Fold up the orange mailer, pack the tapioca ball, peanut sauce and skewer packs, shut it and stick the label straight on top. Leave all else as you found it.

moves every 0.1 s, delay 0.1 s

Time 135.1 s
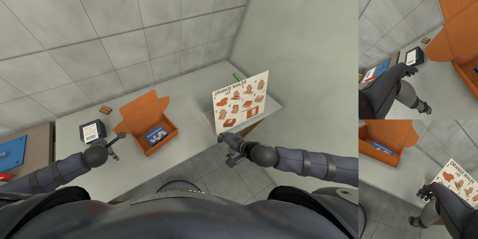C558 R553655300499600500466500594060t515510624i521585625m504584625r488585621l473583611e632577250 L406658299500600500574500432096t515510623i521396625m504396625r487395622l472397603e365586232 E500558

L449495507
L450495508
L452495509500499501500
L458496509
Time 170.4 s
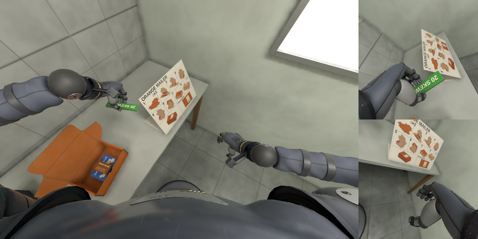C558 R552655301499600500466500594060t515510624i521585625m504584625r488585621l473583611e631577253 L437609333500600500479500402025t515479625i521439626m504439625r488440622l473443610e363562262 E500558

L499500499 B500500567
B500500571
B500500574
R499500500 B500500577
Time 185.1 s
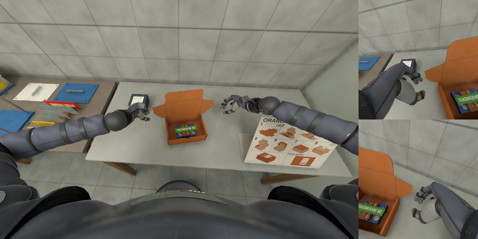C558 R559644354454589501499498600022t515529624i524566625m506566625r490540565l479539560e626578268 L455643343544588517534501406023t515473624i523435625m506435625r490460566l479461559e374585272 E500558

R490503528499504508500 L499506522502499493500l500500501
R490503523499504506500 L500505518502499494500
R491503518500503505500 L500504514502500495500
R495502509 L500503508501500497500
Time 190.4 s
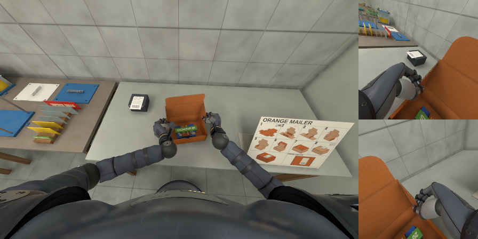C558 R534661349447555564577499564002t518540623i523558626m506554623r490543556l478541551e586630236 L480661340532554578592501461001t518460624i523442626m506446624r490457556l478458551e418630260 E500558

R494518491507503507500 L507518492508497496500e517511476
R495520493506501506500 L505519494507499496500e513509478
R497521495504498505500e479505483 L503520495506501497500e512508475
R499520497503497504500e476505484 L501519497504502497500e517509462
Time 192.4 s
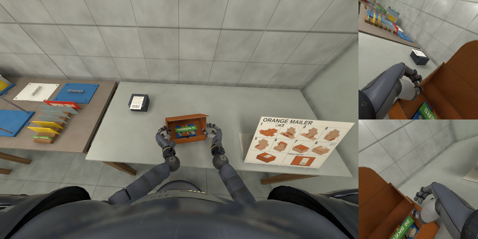C558 R539670335443538573579500561023t515528624i524566625m507565625r490541561l478540556e570631211 L481671336531536588594501467001t515461623i525444625m506445624r490457556l478458551e432636235 E500558

R528493497500499498500t500477500i500522500m500522501r500500502l500500502e510495490
R526487500500497495500r500500502e524493497
R518477506499495491500r500500502e546488509
R508468510498492487500t500497500l501500501
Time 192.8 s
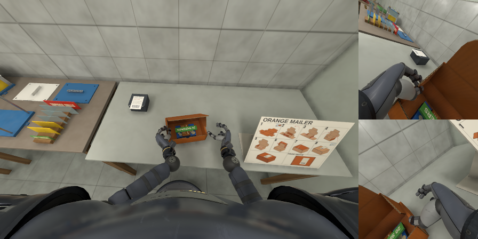C558 R551666334443541571577496564067t515506624i524588626m507588626r490541564l478540558e582628210 L480671336531536588594501467001t516461624i525444625m507445624r490457556l478458551e432636235 E500558

R502465512498491485500r500499501
R499465512498491484500
R498465512498491484500l500500501
R498465512498491485500e541471538
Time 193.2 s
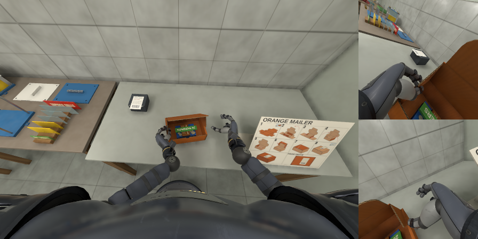C558 R551651338446556563565481573070t515504624i524589625m507589626r490540566l479540559e605618224 L480671335531537588594501467001t516461624i525444625m507445624r490457556l478458551e432636235 E500558

R497465512498491485500
R495466512498491484500 Lt502486495i496514495m499503500
R491468512497491484500
R487469513497491485500
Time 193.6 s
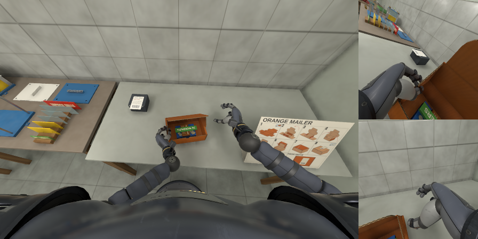C558 R550636343453570554549470582070t515504624i524589625m507589626r490540566l479540560e617607241 L480671335531536588594501467001t516461624i525444626m507445624r490457556l478458551e432636235 E500558

R483472513498490485500
R479474513498490484500
R475478512498491484500
R472483509498491485500e486501539
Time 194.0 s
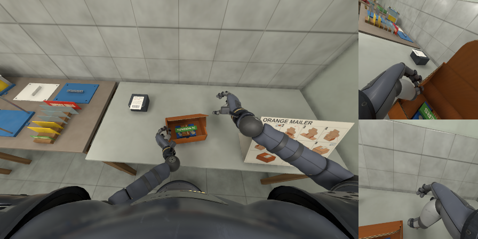C558 R542624347464582545529464589070t515504624i524589625m507589626r490540566l479540560e616604257 L480671335531536588594501467001t516461624i524444626m506445625r490457556l478458551e432636235 E500558

R469489506498491485500e482503537
R467495504498491485500e477506535
R465500501498491485500e473507532
R463503499498491485500e471507531
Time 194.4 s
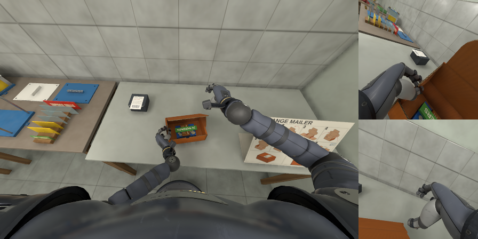C558 R529620349479590538507462592070t515504624i524589625m507589626r490540566l479540560e606606273 L480671335531536588594501467001t516461624i524444626m506445625r490457556l478458551e432636235 E500558

R463504498498491485500
R464507497498492486500
R469511495499495491500
R477513493500498496500
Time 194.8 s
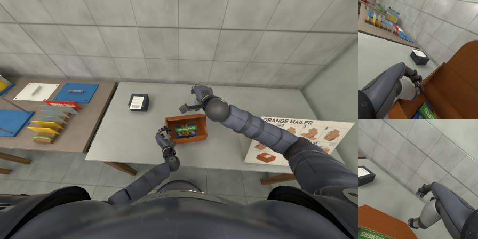C558 R513623347494594534488465593070t515504624i524589625m507589626r490540566l479540560e592609284 L480671335531536588594501467001t516461624i524444626m506445625r490457556l478458551e432636235 E500558

R488509495500499499500 Li496514494m500501500
R496504499
hold
hold
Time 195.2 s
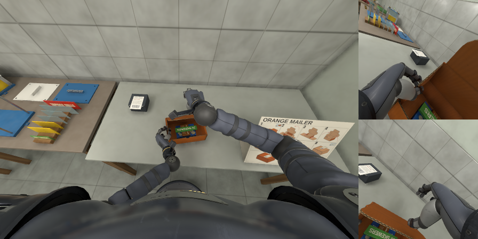C558 R509626345496594534486466593070t515504624i524589625m507589626r490540566l479540560e589611284 L480671336531536588594501467001t516461624i523444626m506445625r490457556l478458551e432636235 E500558

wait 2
R501501502
hold
R500501502
hold
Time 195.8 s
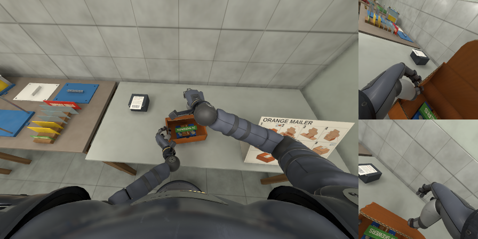C558 R509626346495594534486466593070t515504624i524589625m507589626r490540566l479540560e590611284 L480671335531537588594501467001t516461624i523444626m506445625r490457556l478458551e432636235 E500558

hold
hold
R501503493
R502508484
R503513481
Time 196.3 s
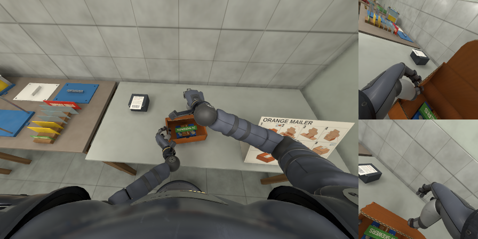C558 R509627343495594534486466593070t515504624i524589625m507589626r490540566l479540560e591612282 L480671335531537588594501467001t516461624i523444626m506445625r490457556l478458551e432636235 E500558

R503517483e508505487
R503521485e507504487
R502524488499500500500t499495500e505506487
R501526494497500500500t499493500e503505490
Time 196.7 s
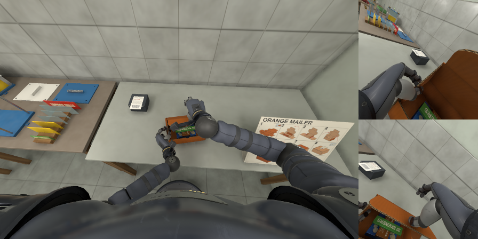C558 R510634336495594534486465593064t515510625i524589625m507589626r490540566l479540560e593615276 L480671335531536588594501467001t515461624i522444626m507445625r490457556l478458551e432637235 E500558

R501526499496500499500t499491500
R500524504494500499500t500490500
R499523508491500499500t499490499
R499523512489500498500
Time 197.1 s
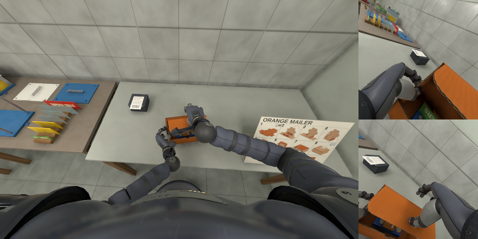C558 R510644336496596527486473595069t515505625i524589625m507589626r490540566l479540560e592616276 L480671335531536588594501467001t515461624i522444626m507445625r490457556l478458551e432636235 E500558

R499522514487500497500t500495499
R498519515486500497500t500498499
R498516516485500498500
R498515516484500498500t500502500 L501504501
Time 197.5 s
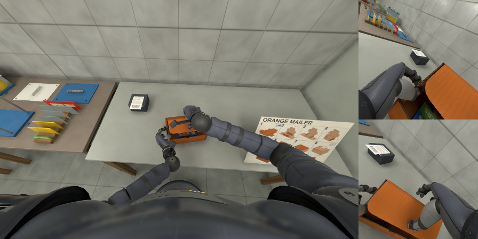C558 R509652340499600507485493599076t515499624i524589625m507589626r490540566l479540560e587614282 L480671336531536588594501467001t515461624i522444626m507445625r490457556l478458551e432636235 E500558

R499513514486500498500t500503501e487493518
R499507509492500499500t500505501
R500503504t500507501
Rt501509501
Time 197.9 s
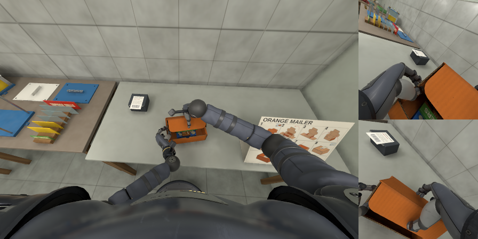C558 R509656343502599489485511598077t514497624i524589625m507589626r490540566l479540560e583612287 L480671335531536588594501467001t515461624i523444625m507445625r490457556l478458551e432636235 E500558

R501501502t501510501
Rt501510501
Rt501510501
Rt501510500
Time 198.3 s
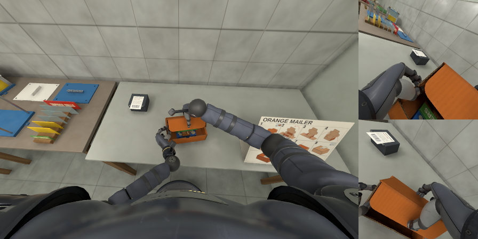C558 R509656344501599489485511598074t515500624i524589625m507589626r490540566l479540560e583612287 L480671336531536588594501467001t515461624i523444626m507445625r490457556l478458551e432636235 E500558

Rt501510500
Rt500510500
hold
Rt500509500
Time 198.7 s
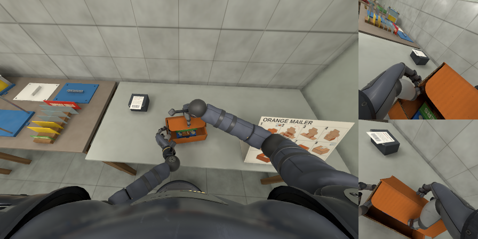C558 R509656343501599489485511598071t515504624i524589625m507589626r490540566l479540560e583612287 L480671336531537588594501467001t516461624i523444626m507445625r490457556l478458551e432636235 E500558

hold
L501504501t501493498i499507498m500501500
L501502501t499500500i500501500m500501500
Rt501508501 L501501500t500502500i500499500m500498500
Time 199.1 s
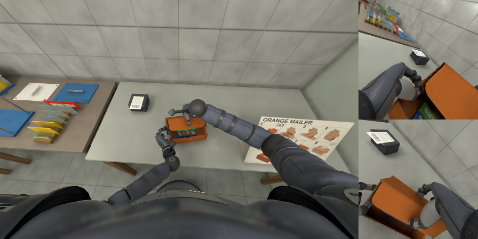C558 R509656343501599490485511598070t515505624i524589625m507589626r490540566l479540560e583612287 L480671336531537588594501467002t516461624i523444626m507445625r490457556l478458551e432636235 E500558

Rr500501501 L501499499t500503500i499498500m500497500
L501499494t500503500i499497500m500495500
L500499487t500508500i500491499m500491500r500501502l500501501
Rt501506500 L499499481m500492500r500503503l501503503
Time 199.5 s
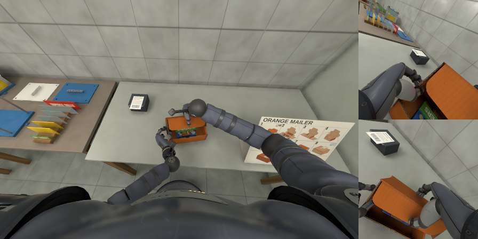C558 R509656343502599489485511598068t515506625i524589625m507589626r490541566l479540560e583612286 L481671333532538587594500466009t516465624i522440626m507441625r490457556l478458551e431636232 E500558

Rt501505500 L498499480t500506500i501494499m500494500r500502506l500501504
R500504500499500500500t501504500r500499500 L492499481t500506500i501496500m500495500r500501504l500501503
R500510498497500499500 L483499483i501497500m500496500r500500503l501501506
R500514495499500500500t501503500 L476498486r500500502e483493478
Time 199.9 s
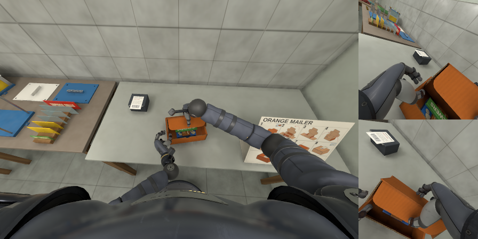C558 R509657343502599488485512598068t515506625i524589625m507589626r490540566l479540560e583613287 L478670324532538587594500466025t515473624i523432625m507433625r490459561l478460555e425635226 E500558

R500515492507500501500 L472498487r500500502e487491471
R501516490514500502500 L474499495501501503500t500497500i500501500m500502500r500500504e488493479
R502518488517500503500t501504500 L477500509502504510500t500491499i499504500m499504499r500500501l500499499
R501518489517500503500m499499499 L480502519502505515500t500499500i500501500m500501500r500500502l500500501
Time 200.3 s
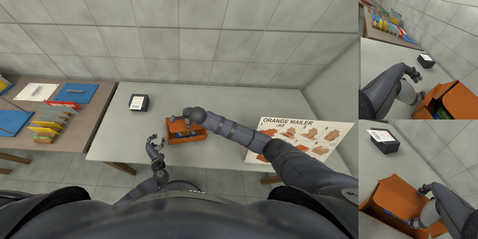C558 R509662341500600501485499599070t515505624i524590625m507590626r490540566l479540560e587617279 L467669321532538587593504464027t515474624i524431625m507432625r490460565l479461559e419632219 E500558

R501517491515500503500i500499500 L481504522501505517500t500494499i500504499m500504499r500500499l500500499
R501514492512500502500t501503500 L481504522501505517500t500504501i500499500m500499501r500500502l500500501
R501512492510500502500 L480503521502506516500r500500501
R501510491506500501500t501499501i500503501m500502501 L481502520502506516500
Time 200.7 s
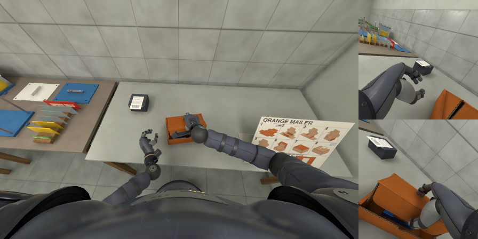C558 R510668337497597523485477596072t515505624i524591625m506591625r490540566l479540560e589621269 L458671330529544585586528457021t515470624i523434625m506434625r490460565l479461559e413631226 E500558

R501508490499500500500t501498501i500503500m500502501 L481503520501505516500m500499500
R501507490494500499500t501497501i500503500m500503501 L481503521501505516500
R501508491491500499500t501499500 L481503521502506516500
R500509492489500498500t500498500 L482503520502506517500
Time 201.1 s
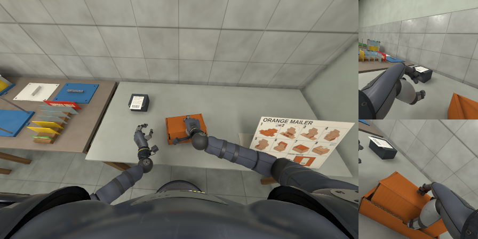C558 R510670334497598522485478596083t516501625i524598625m506599625r490540566l479540560e590621267 L449672339525548584572549451026t515473624i523432625m506433625r490460566l479461560e407630233 E500558

R500507495488500498500t499498499m500495500e497495512 L482503520502505517500
R500506497489500499500i499497501m500493500 L481503520502505516500
R500506498492500499500m500492501 L481503520501506516500
R500506498494499499500i500498500m500492500 L482503520501506516500
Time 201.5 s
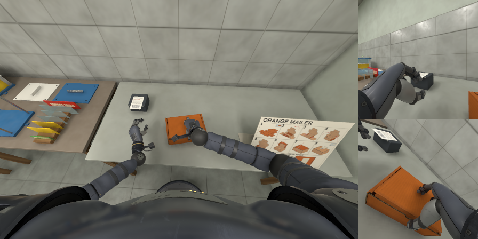C558 R510673332499600507485493599084t515499624i524596626m506599625r490540566l479540560e589620271 L441674348519551584553567447026t515473624i523432625m506433625r490460566l479461560e403627240 E500558

R500505498m500492501 L482503520502505516500
R500496499498497500500i500500499 L481503520502505516500
R501481500499493500500i500501500m500493501 L481503520501506516500
R508472509500488500500t500510500i500492500m500493500 L482503520501506516500
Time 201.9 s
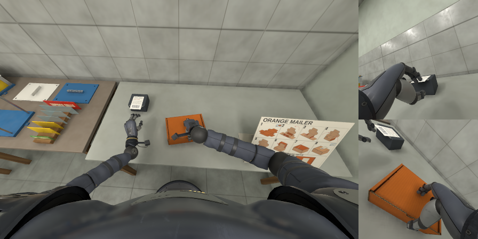C558 R510672331499600503481497598080t515499624i524594625m506592626r490540566l479540560e590618273 L432675357513553584530578446026t515473624i523432625m506433625r490460566l479461560e399624249 E500558

R519474521499484499500t500513500i500487500m500488499 L482503520502506516500
R526481528499481499500t500513500i500488500m500488499 L482503520502506516500
R527488528499481500500t500512500i500488500m500488500 L483503520502505516500
R524491525499481500500t500511500i500488500m500489500 L487503515501504512500
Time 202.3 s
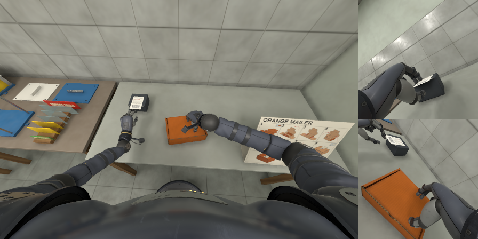C558 R519662340500600503457498590055t515511624i523582625m506579625r490540566l479540560e602606279 L424677366508553584505584447026t515473624i523432625m506433625r490460566l479461560e398621258 E500558

R522492523499481500500t500510500i500489500m500495500 L493501506
R521492522499481500500t500502500i500495500m500496500 L498500500500500501500
R521493522499481500500t500502500i500498500
R521493522499481500500t500499500m500499500
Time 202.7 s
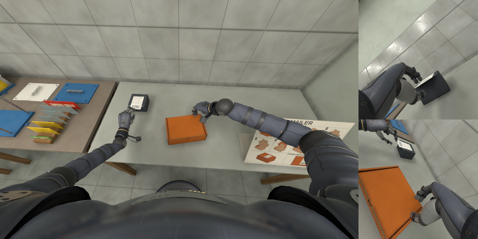C558 R529658351500600501433499575036t515520624i524571625m506572625r490540566l479540560e607594284 L421677369505553585497585447026t515473624i523432625m506433625r490460566l479461560e398620260 E500558

R521493522499481500500t500506499i500496499m500497499r500500498l500500499
R521493522500481500500t500501500i500499500m500499500r500500499l500499500
R519493522500481500500t501507499i500497499m500496499r500501499l500500499
R514495516500485500500t500500501i500502501m500501501r500500501l501500500
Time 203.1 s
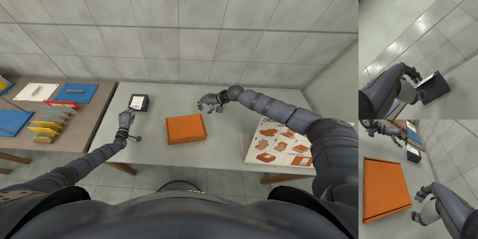C558 R538655361500600500415500553031t515523624i524569625m506569625r490540565l478539559e606588289 L421677369505553585497585447026t515473624i523432625m506433625r490460566l479461560e398620260 E500558

R506497507
Rr500500501
Rt500499500
hold
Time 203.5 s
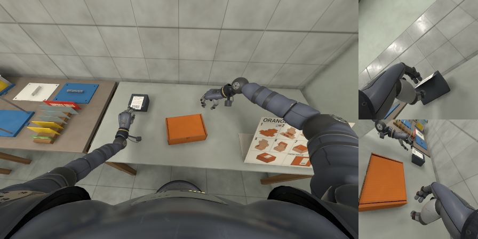C558 R541654364500600500410500544032t515523625i524571626m506570626r490540566l479539559e605588290 L421677369505553585497585447026t515473624i523432625m506433625r490460566l479461560e398620260 E500558

hold
hold
R500501499
hold
R500500499
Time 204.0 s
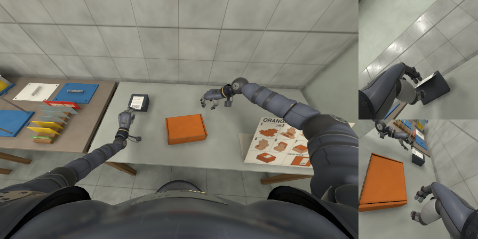C558 R541654364500600500410500545032t515523624i524571626m506570626r490540566l479539559e605588290 L421677369505553585497585447026t515473624i523432625m506433625r490460566l479461560e398620260 E500558

hold
hold
L501500507t500498500i500502500m500502500
L502500513t500495499i500501500m500502499
R500500500 L503500515t500499500i500502500m500502500
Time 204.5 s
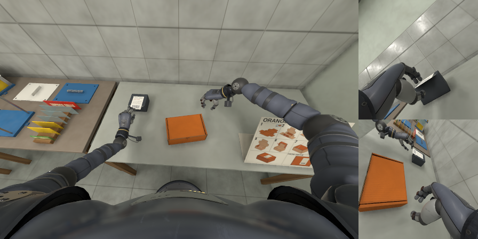C558 R541654364500600500410500545032t515523624i524571626m506570626r490540566l479539559e605588290 L422677371505553585497585447024t515473624i523433625m506433625r490460566l479461560e400621262 E500558

L502500514t500496499m500501500
L502500514t500501500
L502499513t500498500i500503500m500503500
L501499508t500498500i500504500m500505500
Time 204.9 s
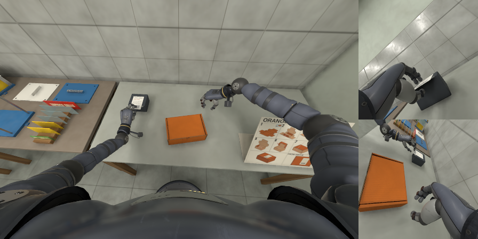C558 R541654363500600500410500545032t515523624i524571626m506570626r490540566l479539559e605588290 L423677377505553585497585447020t515470624i523435625m506435625r490460566l479461560e403620267 E500558

Lt500497500i500504500
L500499500t500497500i500504500m500505500
L500498500t499497500i500504500m500505500
L499497500t499497500i500504500m500505500
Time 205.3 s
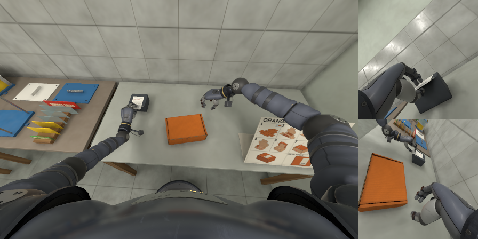C558 R541654363500600500410500545032t515523624i524571626m506570626r490540566l479539559e605588290 L423676379505553585497585447012t516467624i523440625m506441625r490460566l479461560e403620268 E500558

L500497501t500497500i500505500m500505500
L500497501t500497500i500505500m500505500
L500497501t500497500i500505500m500505500
L500497500t500497500i500505500
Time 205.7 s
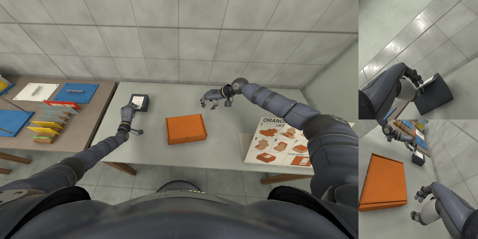C558 R541654363500600500410500545032t515523624i524571626m506570626r490540566l479539559e605588290 L423675379505553585497585447002t515463624i523445625m506447625r490460566l479461560e402620268 E500558

L500498500t500496500m500501500
Lt500497499i500501499m500502499
Lt501493497i499502498m500504497r500500497l500500498
Lm500505497l501500497
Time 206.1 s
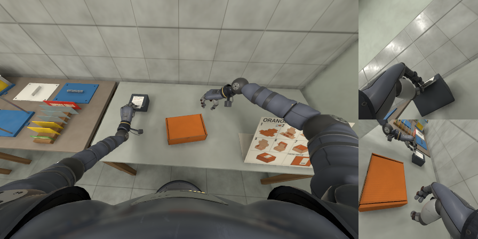C558 R541654363500600500410500545032t515523624i524571626m506570626r490540566l479539559e605588290 L423675379505553585497585447000t515462624i524448625m506448626r490460566l478461560e402620267 E500558

Lt501493498i499504499m499506498r500500497
L500499500t501492498m499506498r500500497l501499497
L500495500t501488496i499506498m499508496r500500497
L500490500t501487496l500500498
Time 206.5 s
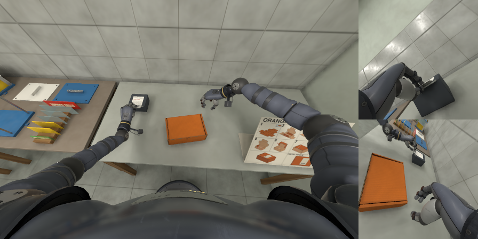C558 R541654363500600500410500545032t515523624i524571626m506570626r490540566l479539559e605588290 L423674379505553585497585447000t515461624i523449625m506449626r490460562l479460556e401620267 E500558

L500488500r500500497l500500498
L500486500l500500498
L500485500i499506498r500499497l500499498
L500484500l500499498
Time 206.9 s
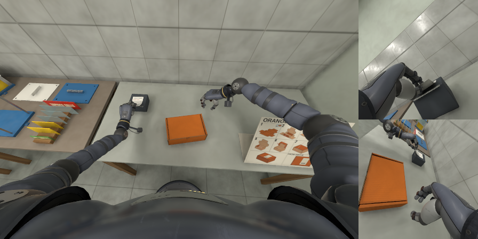C558 R541654363500600500410500545032t515523624i524571626m506570626r490540566l479539559e605588290 L423669379505553585497585447000t515460624i523449625m507449625r490460559l479460553e397618265 E500558

L500479500
L500473500r499499499l500499499
L501469499
L504470496
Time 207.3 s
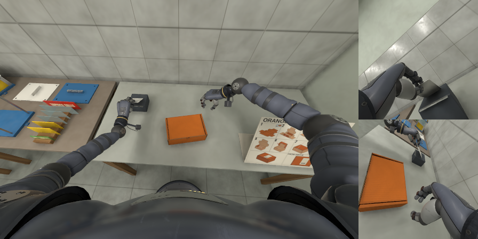C558 R541654363500600500410500545032t515523624i524571626m506570626r490540566l479539559e605588290 L423658379505553585497585447000t515460624i524449625m507449625r490459557l478459551e392616260 E500558

L516476492500499500500r500498499
L530485487500498500500
L541493483501498500500
L547498480501497500500
